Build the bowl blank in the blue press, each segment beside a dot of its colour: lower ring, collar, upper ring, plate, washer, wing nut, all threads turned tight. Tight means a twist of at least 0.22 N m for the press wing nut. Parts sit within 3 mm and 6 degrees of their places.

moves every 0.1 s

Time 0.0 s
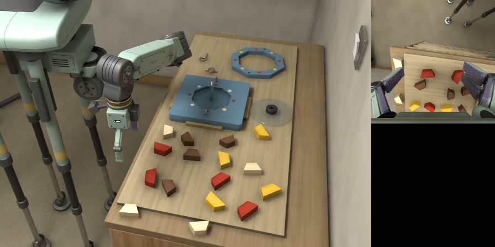C540 R452695460500600500510500599120e484664538

hold
B505499500
B518496500
B533492500
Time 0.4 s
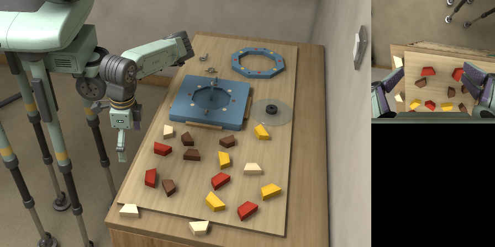C540 R456695458500600500510500599120e487664538

B542489500
B542489500
B532492500
B516496500
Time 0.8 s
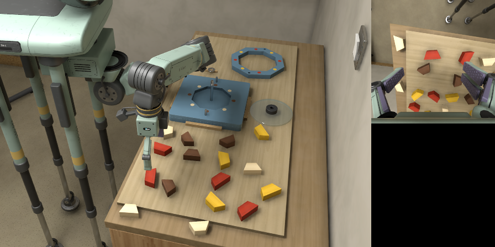C540 R471696453500600500510500599120e503664532

hold
hold
hold
hold
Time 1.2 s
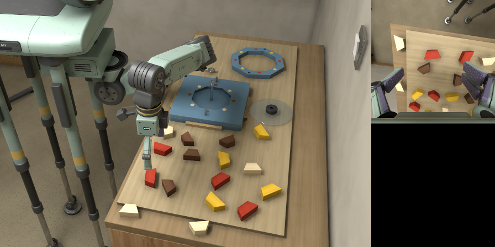C540 R471695453500600500510500599120e504664531

hold
hold
R500498500
R500493500e500493500
R500485500e500485500
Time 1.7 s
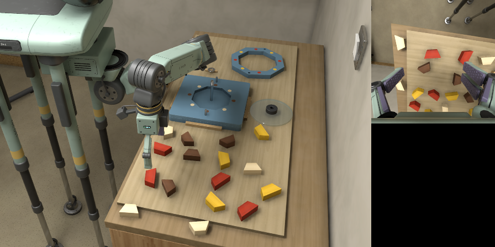C540 R471693453500600500510500599120e504663531

R500478500e500479500
R500474500e499476499
R500474500e499476500
R500477500e499477500
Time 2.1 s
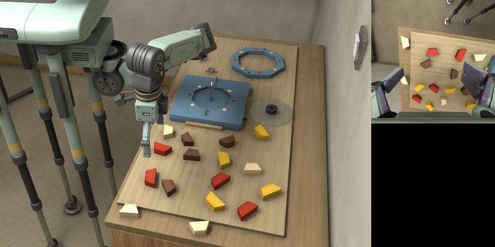C540 R471683453500600500510500599120e503653531

R500480500e500479500
R500479500e500479500
R500480500e500480500
R500482500e500481500
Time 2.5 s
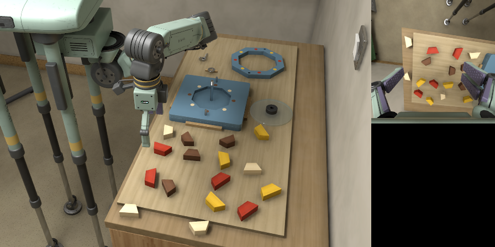C540 R471673453500600500510500599120e503644531

R500486500e502483500
R500492500e502489501
hold
hold
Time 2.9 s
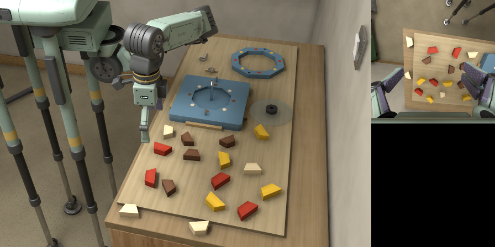C540 R471671453500600500510500599120e504640531

hold
hold
R497502496
R494506490500500500460
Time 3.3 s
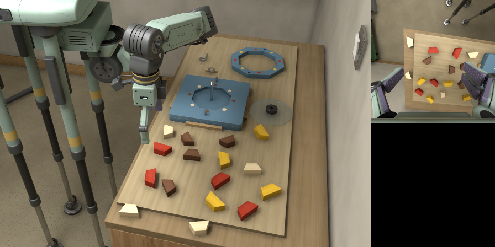C540 R470671452500600500510500599120e504640531

R489520480500499500460
R485535472500499500460
R482546468500499500500
R481550467
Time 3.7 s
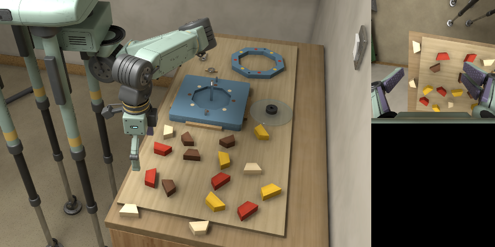C540 R464687440500600501509499600120e502644521

R481552467499499500500
R483551469499498500460
R486547474499499500460
R488541479499499500460
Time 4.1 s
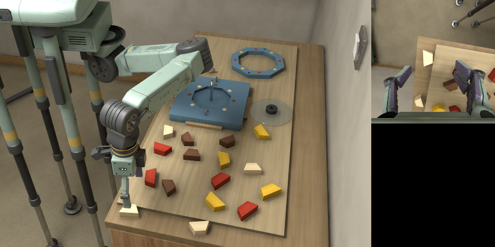C540 R457708428500600501507499600090e500653507

R493527487499499500460
R497516494499500500460
R499508498
R500505500
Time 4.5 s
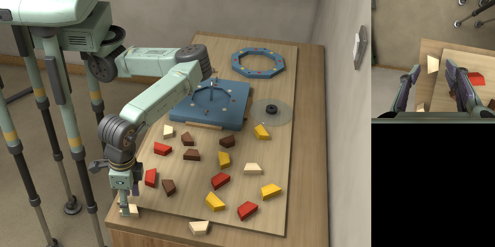C540 R456714425500600500507500600053e499657504

hold
hold
hold
R500504500
R500508500500500501500
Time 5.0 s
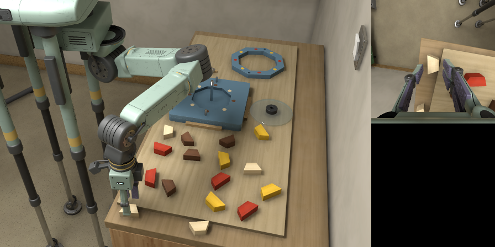C540 R456715425500600500507500600045e500657504

R501511500
R501510500500500500476
R500507500
R499504500
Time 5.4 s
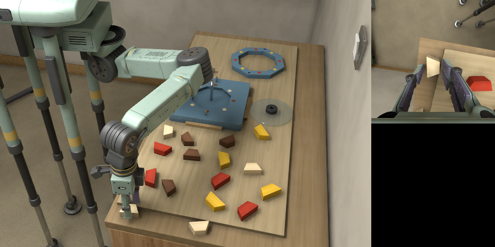C540 R456719425500600500507500600040e500659504

hold
hold
hold
hold
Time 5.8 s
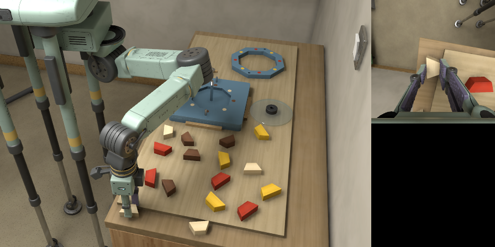C540 R456719425500600500507500600029e500659504

hold
R500490500500500500490
R501481501
R504478505500498500500
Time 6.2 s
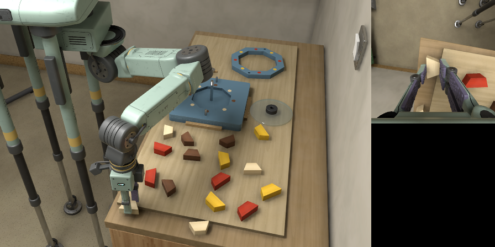C540 R456716425500600500507500600029e500658504

R509480511500494500500
R519480524500486500500
R529479538500479500500
R536479548500474501500e522495553
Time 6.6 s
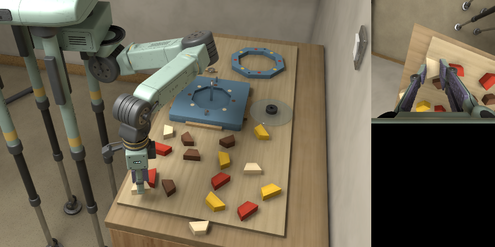C540 R465706438500600499484501599029e504652516

R538480552501472501500e521501556
R539481553501471500500e516497560
R539481555501471500500e509491564
R538482556501471500500
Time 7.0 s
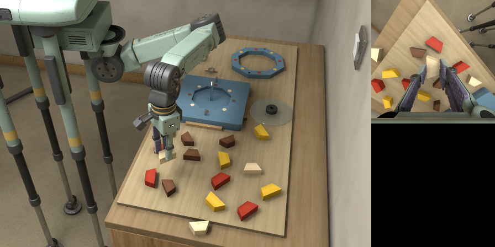C540 R480698457500600499449501586029e511651542

R537484555501471500500
R536485556501471500500
R535486557501470500500
R534487559501470500500
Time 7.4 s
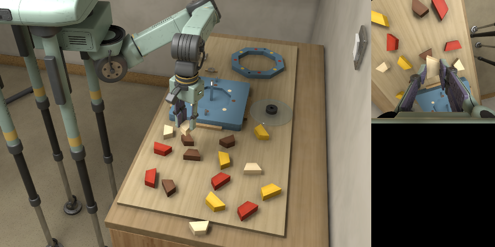C540 R496691484500600499415501552029e508647570

R534488560501470500500
R532490559501470501500
R531491560501470501500
R530493562501470500500
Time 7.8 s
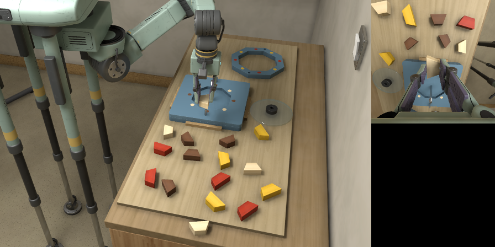C540 R510687510500600499401500511029e498647595

R529495562501470500500
R528499563501470500500
R527504562501470500500
R526513560501472500500
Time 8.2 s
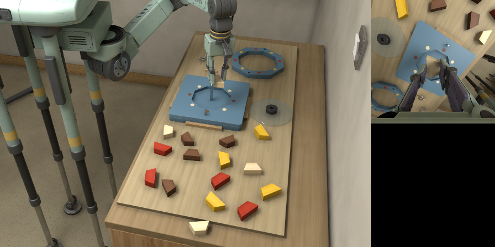C540 R521688536500600499405499468029e484649613

R523522555501475500500e469506528
R516533538501482500500e477506520
R508537519501491499500
R503531506500497499500
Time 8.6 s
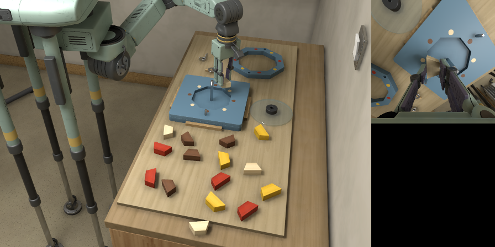C540 R527701550500600500415500448029e475653622

R501518501
R500509500500500500500
R500505500
hold
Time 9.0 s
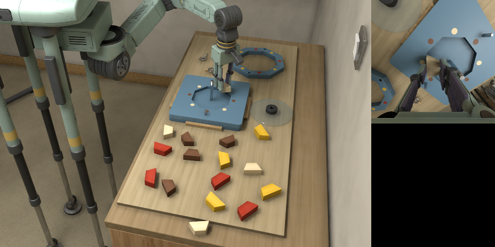C540 R527705550500600500415500447029e474655623

hold
hold
R500504499
R501508499
R501510499
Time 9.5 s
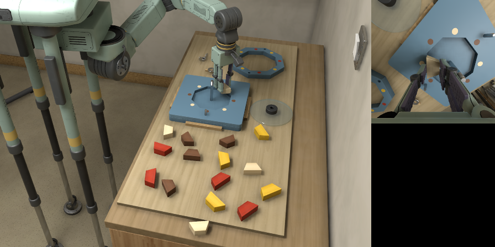C540 R527706550500600500415500447029e475656623

R500510500
R500510500
R500509500
R501507500
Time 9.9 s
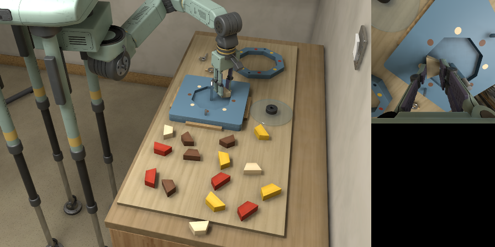C540 R527710550500600500415500447029e475658624

R501504501500500500510
R500502501500500500507
hold
R500500500
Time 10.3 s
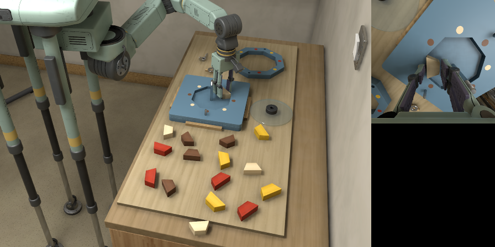C540 R527712550500600500415500447036e475659624

hold
hold
R501490498
R502480494500499500509
R506472478500494500500
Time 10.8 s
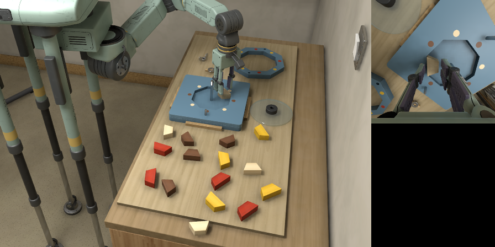C540 R528706548500600500416500446037e476657623

R511470460500489500500
R513477447500486500500e535482461
R512485440500484500500e541494456
R507493438500482500500e537495455
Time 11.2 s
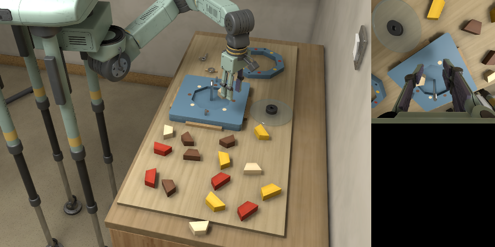C540 R533697525499600500429500429045e490649607

R501498436500481499500e534498453
R489502435500480499500e530501454
R478506438499479499500e524501457
R468509447499480499500e519504464
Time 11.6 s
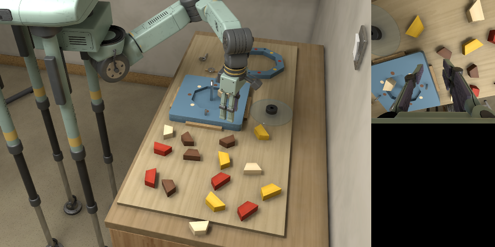C540 R529698502500600501450501413045e503649587

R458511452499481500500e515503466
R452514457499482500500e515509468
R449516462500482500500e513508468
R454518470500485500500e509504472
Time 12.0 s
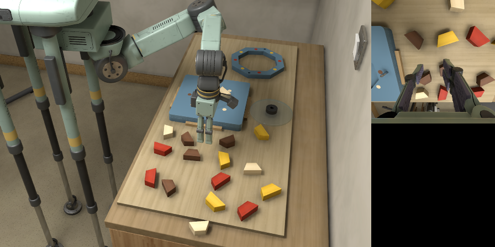C540 R507705481501600501478501403045e509651573

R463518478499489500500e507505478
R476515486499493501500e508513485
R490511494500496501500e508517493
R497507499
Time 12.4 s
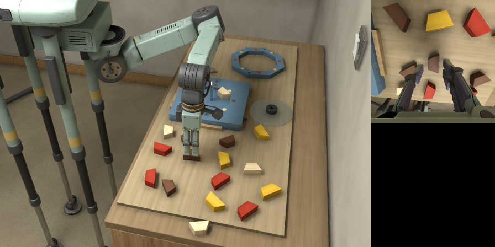C540 R499711476500600501487501401045e512655565

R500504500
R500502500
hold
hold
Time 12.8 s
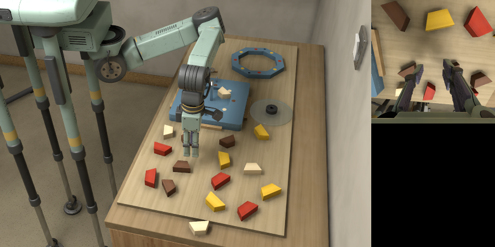C540 R499711476500600501487501401045e513656565

hold
hold
hold
R497496496
R493491489
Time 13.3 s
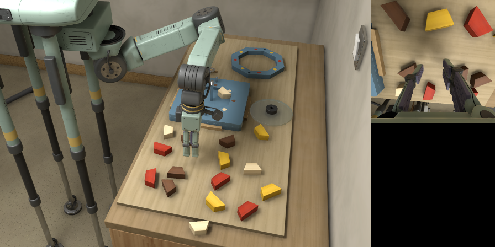C540 R498711476500600500487500401045e513656564

R485491475500499500500
R478495464
R477500464500499500500
R481503471
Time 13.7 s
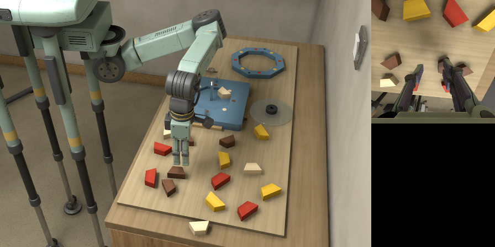C540 R490708463500600501488501401045e512652550

R489506482499499500500
R495506491
R498505497
R500504499
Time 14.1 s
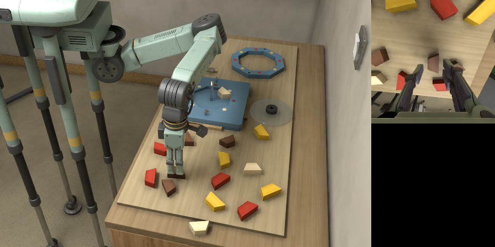C540 R487711458500600500489500401045e512653544

R500503500
hold
hold
hold
R501504500
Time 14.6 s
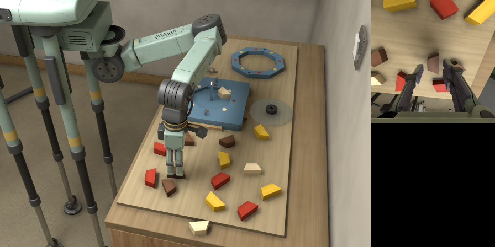C540 R487712458500600500489500401045e512653544

R501508501
R500511501
R500510500500500500476
R500508500
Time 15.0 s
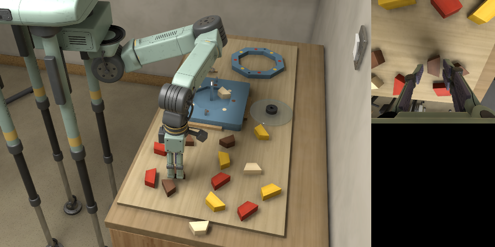C540 R487715458500600500489500401044e513655545

R500504500
hold
R500500500
hold
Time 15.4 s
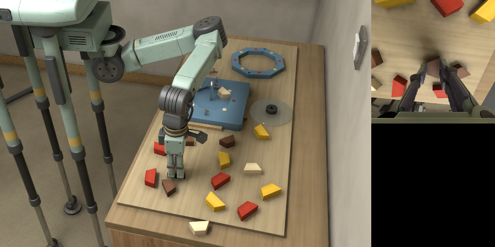C540 R487716458500600500489500401029e513655545

hold
R502493503500498500500
R505485509500495500500
R512479524500488500500e498492527
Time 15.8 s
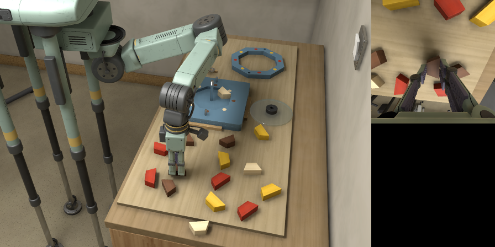C540 R488715459500600500491500400029e513653547

R519479539500481500500e498495543
R525481551500475500500e499506554
R528485556501472501500e495507558
R529488557501471501500e487500559
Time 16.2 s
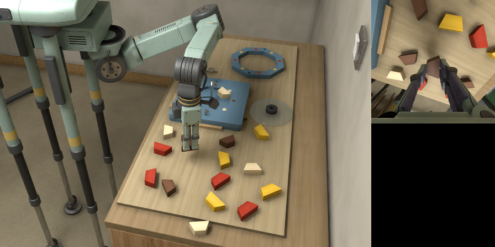C540 R498705479500600499526499403029e511654569

R529489558501471500500e481497559
R529491558501471500500
R530493559501470500500
R530494559501470500500
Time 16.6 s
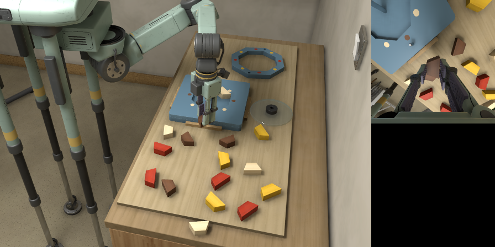C540 R510701504500600499564499423029e502653593

R529496560501470500500
R529498559501471500500e469503541
R529501557501472500500e471505535
R525505548500476500500e476505527
